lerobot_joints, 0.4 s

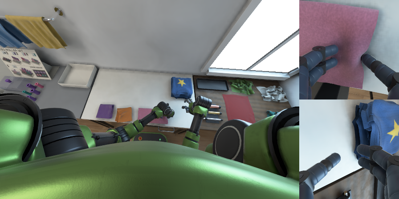R joints 20 -16 119 2 -108 -22, 412 -295 909, 59 9 -81, 81 -1 59, 27, tips 0 -22 146, 12 21 147, -12 21 147. L joints -51 2 85 23 -63 134, 327 -126 801, 0 13 -99, -1 -99 -13, 37, tips 0 29 145, 12 -25 146, -12 -26 147. Torso joints 718. Base. Head 3 66. Camera 91 2 1701, 41 2 -91, 5 -100 0
{"right_j1.pos": 19.8, "right_j2.pos": -16.2, "right_j3.pos": 119.3, "right_j4.pos": 2.5, "right_j5.pos": -108.2, "right_j6.pos": -21.9, "right_grip.pos": 21, "right_thumb_x.pos": 0.0, "right_thumb_y.pos": -22.5, "right_thumb_z.pos": 145.6, "right_index_x.pos": 11.5, "right_index_y.pos": 20.8, "right_index_z.pos": 146.7, "right_middle_x.pos": -11.5, "right_middle_y.pos": 21.5, "right_middle_z.pos": 146.6, "left_j1.pos": -51.0, "left_j2.pos": 2.2, "left_j3.pos": 84.8, "left_j4.pos": 22.6, "left_j5.pos": -62.5, "left_j6.pos": 134.3, "left_grip.pos": 30, "left_thumb_x.pos": 0.0, "left_thumb_y.pos": 29.0, "left_thumb_z.pos": 145.4, "left_index_x.pos": 11.5, "left_index_y.pos": -25.4, "left_index_z.pos": 146.5, "left_middle_x.pos": -11.5, "left_middle_y.pos": -25.7, "left_middle_z.pos": 146.8, "t1.pos": 718.1, "forward.pos": 0.0, "left.pos": 0.0, "turn_left.pos": 0.0, "pan.pos": 2.8, "tilt.pos": 65.9}

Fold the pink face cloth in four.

{"right_j1.pos": 19.8, "right_j2.pos": -16.2, "right_j3.pos": 119.4, "right_j4.pos": 2.5, "right_j5.pos": -108.3, "right_j6.pos": -21.9, "right_grip.pos": 21, "right_thumb_x.pos": 0.0, "right_thumb_y.pos": -22.4, "right_thumb_z.pos": 145.7, "right_index_x.pos": 11.5, "right_index_y.pos": 20.5, "right_index_z.pos": 146.7, "right_middle_x.pos": -11.5, "right_middle_y.pos": 21.4, "right_middle_z.pos": 146.6, "left_j1.pos": -52.1, "left_j2.pos": 3.4, "left_j3.pos": 83.1, "left_j4.pos": 19.9, "left_j5.pos": -64.1, "left_j6.pos": 136.4, "left_grip.pos": 19, "left_thumb_x.pos": 0.0, "left_thumb_y.pos": 22.0, "left_thumb_z.pos": 145.2, "left_index_x.pos": 11.5, "left_index_y.pos": -18.0, "left_index_z.pos": 146.6, "left_middle_x.pos": -11.5, "left_middle_y.pos": -17.3, "left_middle_z.pos": 146.9, "t1.pos": 717.8, "forward.pos": 0.0, "left.pos": 0.2, "turn_left.pos": 0.0, "pan.pos": 2.8, "tilt.pos": 65.9}
